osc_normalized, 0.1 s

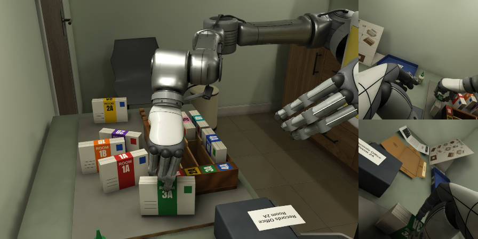R 621 255 97, 12 0 -99, -1 100 0, 10, tips 15 32 134, 16 68 135, 7 48 74, -11 43 66. L 392 324 290, 45 -59 -67, -73 -68 10, 104, tips 9 10 133, 25 -112 135, 6 -113 135, -11 -113 131. Base. Camera 598 803 484, 0 -91 -42, -100 0 0

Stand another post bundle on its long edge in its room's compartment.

[-0.008, -0.008, 0.095, 0.000, 0.000, -0.084, 1.00, 0.000, 0.000, 0.000, 0.000, 0.000, 0.000, 0.000, 0.000, -0.008, 0.000, 0.006, -0.007, 0.000, 0.000, 0.000, 0.000, 0.000, 0.000, -1.00, 0.000, 0.000, 0.000, 0.000, 0.000, 0.000, 0.000, 0.000, 0.000, 0.000, 0.000, 0.000, 0.000, 0.000, 0.000]
